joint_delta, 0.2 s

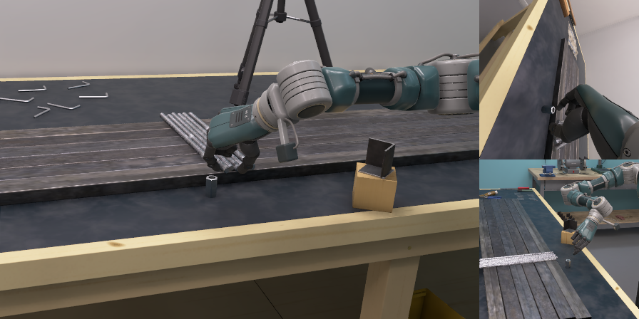R joints 68 32 -78 105 25 -78 27, 610 -56 922, 32 -44 -84, 82 57 1, 17, tips 15 24 124, 15 69 126, 7 44 75, -10 40 66, -21 39 59. Torso joints 686. Camera -21 804 1353, 54 -76 -36, -80 -60 7

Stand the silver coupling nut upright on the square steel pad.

R506456482445477509477501t500500500i500501500m500500501r499500500l500499500
